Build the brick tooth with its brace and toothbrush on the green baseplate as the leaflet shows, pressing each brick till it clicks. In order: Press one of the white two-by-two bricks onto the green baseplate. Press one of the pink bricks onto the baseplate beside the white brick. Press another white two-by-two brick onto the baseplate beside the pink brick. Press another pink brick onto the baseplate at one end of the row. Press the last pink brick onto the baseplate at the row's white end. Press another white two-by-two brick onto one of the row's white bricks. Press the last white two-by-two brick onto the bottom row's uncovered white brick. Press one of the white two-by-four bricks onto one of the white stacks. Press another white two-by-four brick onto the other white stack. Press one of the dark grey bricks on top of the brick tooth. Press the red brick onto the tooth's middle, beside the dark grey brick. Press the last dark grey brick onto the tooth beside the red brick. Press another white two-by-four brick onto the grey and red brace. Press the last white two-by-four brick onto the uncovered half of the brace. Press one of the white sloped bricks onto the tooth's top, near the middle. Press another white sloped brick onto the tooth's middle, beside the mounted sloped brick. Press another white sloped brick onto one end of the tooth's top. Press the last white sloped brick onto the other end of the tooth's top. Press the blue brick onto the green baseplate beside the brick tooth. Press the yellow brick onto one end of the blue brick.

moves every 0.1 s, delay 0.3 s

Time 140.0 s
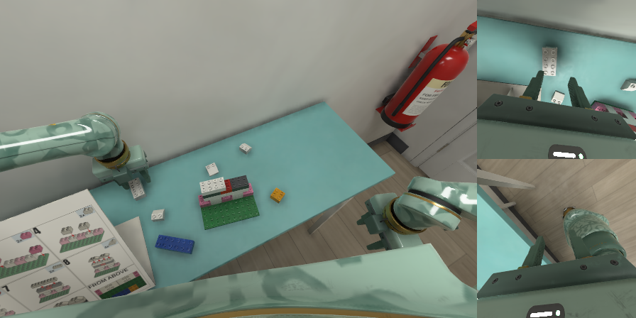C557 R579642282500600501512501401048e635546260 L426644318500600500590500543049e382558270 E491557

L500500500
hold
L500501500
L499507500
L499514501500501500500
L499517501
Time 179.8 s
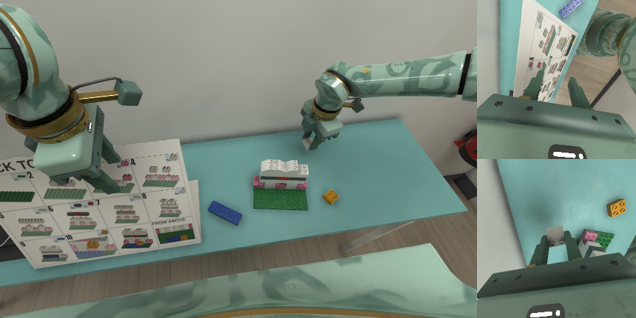C557 R553631344500600501530501404030e605542304 L447584292500600500525500403049e379528270 E491557

R488489472499513500500
R491499478499510500500
R494504485499507500500
R496504490499505500500
R498502495
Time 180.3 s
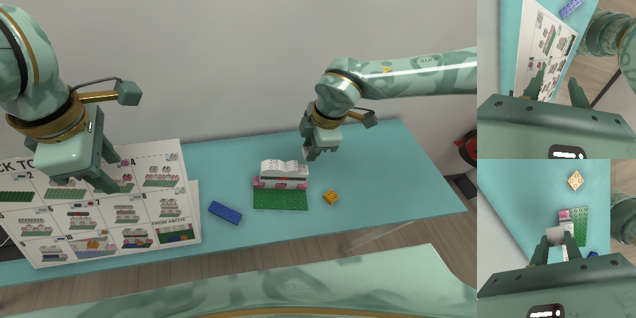C557 R545621327500600501502501400030e608539302 L447584292500600500525500403049e379528270 E491557

hold
hold
R499503500
R499506499
R499509499
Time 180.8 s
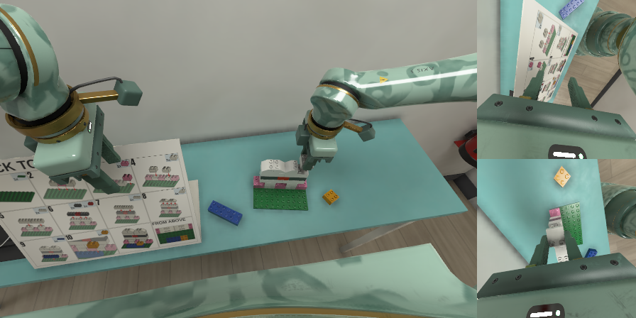C557 R544622323500600500496500400030e607540302 L447584292500600500525500403049e379528270 E491557

R499511499
R499510500
R499508500
R500506500
R500505500
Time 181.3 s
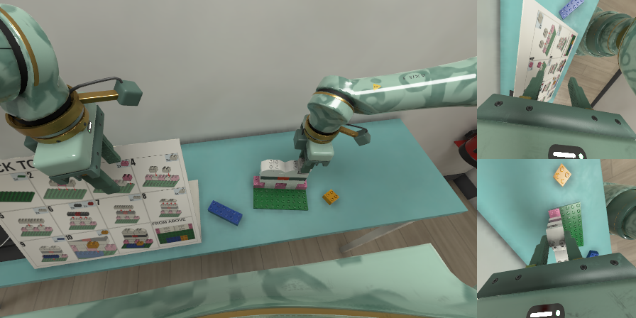C557 R543626323500600500496500400030e606542303 L447584292500600500525500403049e378528270 E491557

R500508499
R500512499
R500511499
R500509499500500500500
R500506499
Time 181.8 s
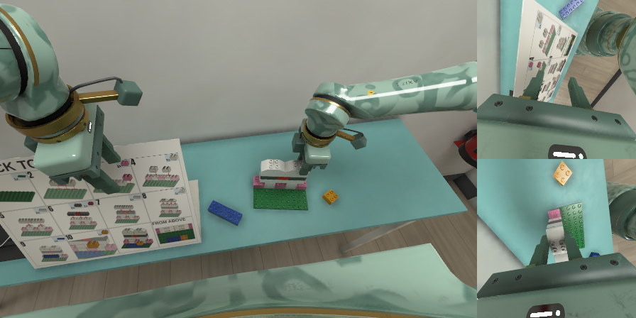C557 R543629324500600500496500400030e605544304 L447584292500600500525500403049e378528270 E491557

R500502499
hold
hold
hold
hold
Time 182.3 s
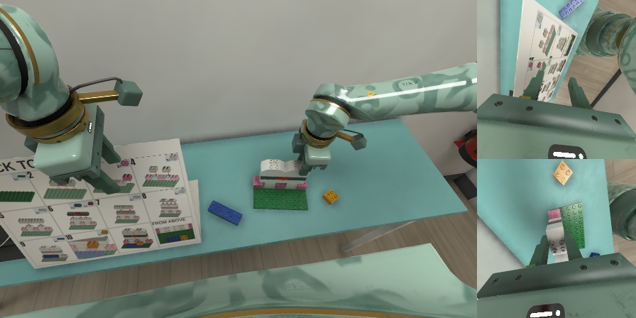C557 R543629323500600500496500400030e606544303 L447584292500600500525500403049e378528270 E491557

R500502499500500500518
hold
hold
R500499500
R500497500
R499485499500501500500
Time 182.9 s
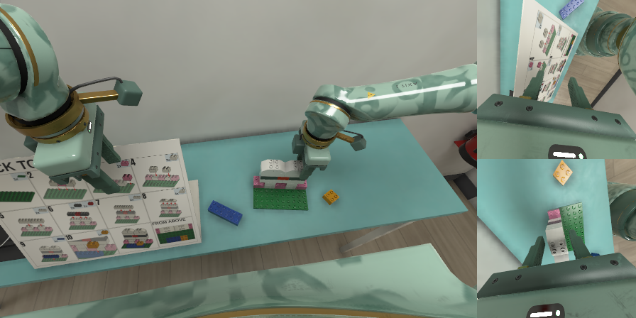C557 R543630323500600500496500400048e606545303 L447584292500600500525500403049e379528270 E491557

R496474498500505499500
R486477493499516498500
R475488488499527498540
R470495486499533497540
R469497485499535497540
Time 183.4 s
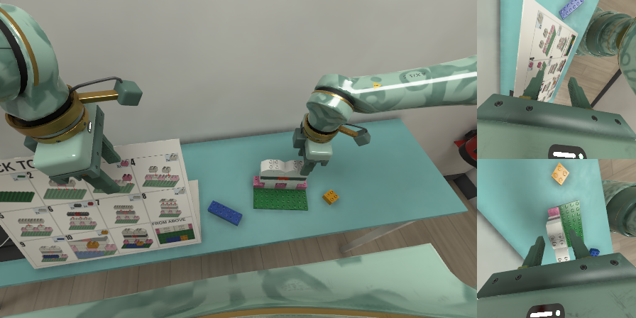C557 R541622322501600500485500401048e605541304 L447584292500600500525500403049e378528270 E491557

R469498485499535498521
R468499485498535498500e473512512
R468499485498535498500e472511511
R468500485497535498500
R468504485497535499500
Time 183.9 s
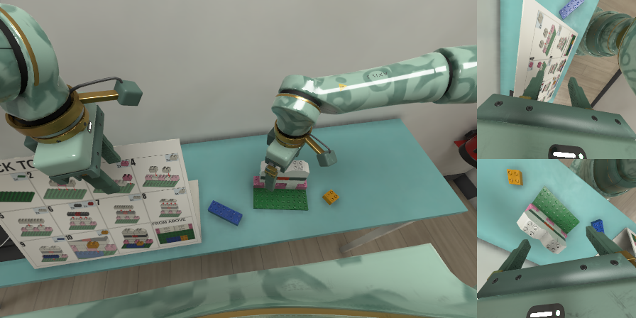C557 R525621315505600496431500428110e591547312 L447584292500600500525500403049e378528270 E491557

R468509485497535500500
R469517485498534500500
R468524486498534500500
R467528486497535500500
R468530486497534501500
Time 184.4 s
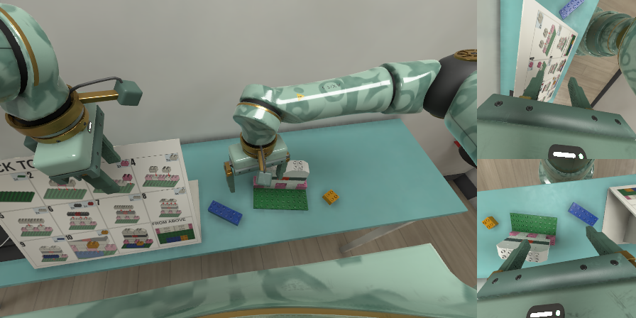C557 R508624307502599488401500483110e578557314 L447584292500600500525500403049e379528270 E491557

R471532487498531501500
R476533489499526501500
R485528494499515501500
R494523498500506501500
R500513500
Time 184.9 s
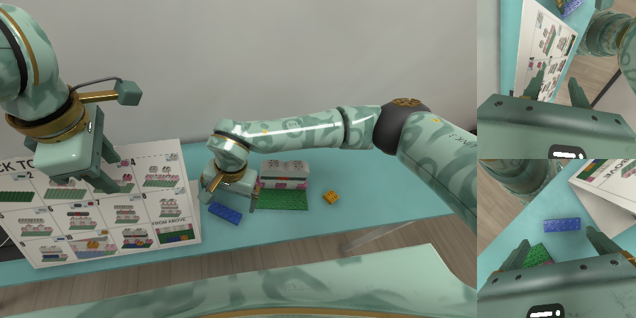C557 R492640301494599485408501540110e567575308 L447584292500600500525500403049e379528270 E491557

hold
hold
hold
R501504502
R501509503
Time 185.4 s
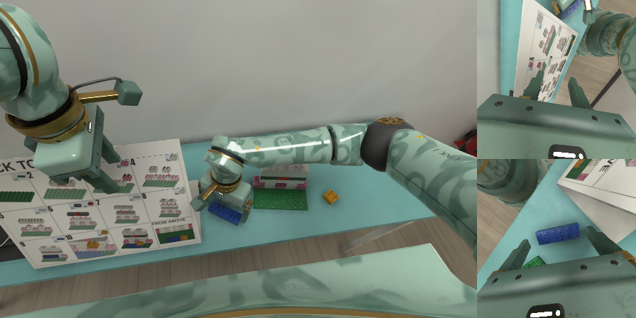C557 R491647300493599485410500544110e566580306 L447584292500600500525500403049e379528270 E491557

R501515502
R500518501
R500515500
R500508499500500500460
R500502500500500501460
R500500500500500501460
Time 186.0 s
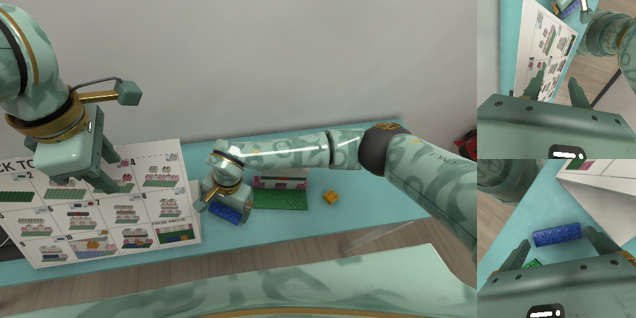C557 R491653301493599485410500544110e565583304 L447584292500600500525500403049e379528270 E491557

R500500500500500500490
R500498499500500500490
R501486499500499500490
R502474499501496500500
R508476496500484500500
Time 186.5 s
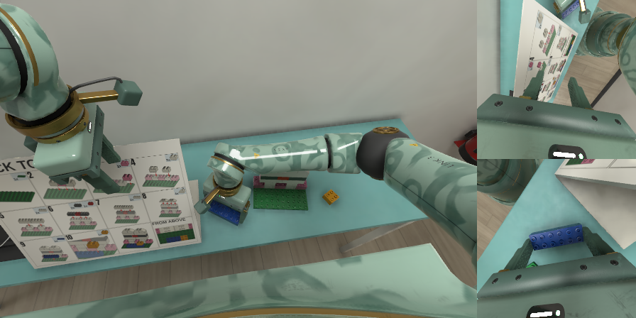C557 R491654301493599485410500544094e565583304 L447584292500600500525500403049e379528270 E491557

R514486491500471500500
R517493490500465499500
R517495491500463499500
R517497493499463499500
R517497494499463500500
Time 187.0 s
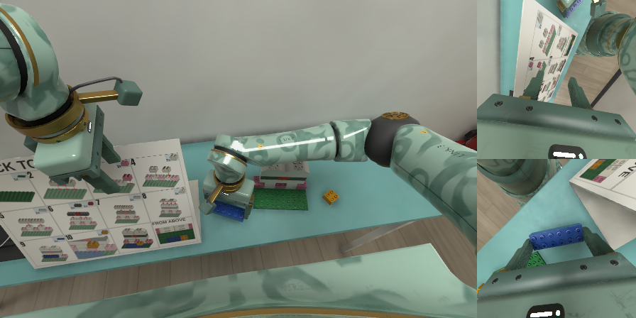C557 R495646299497599484401499517094e567575309 L447584292500600500525500403049e379528270 E491557

R517498495500464500500
R517498496500464500500
R516499497500464499500
R516499498500464499500
R515499500500464500500
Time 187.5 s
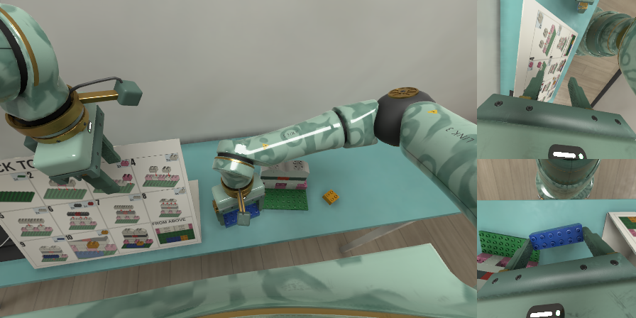C557 R504644295508599485412500452094e567566313 L447584292500600500525500403049e378528270 E491557

R515499501500464500500
R515500501500464500500
R515500502500464500500
R514500503500464500500
R514500505500464499500
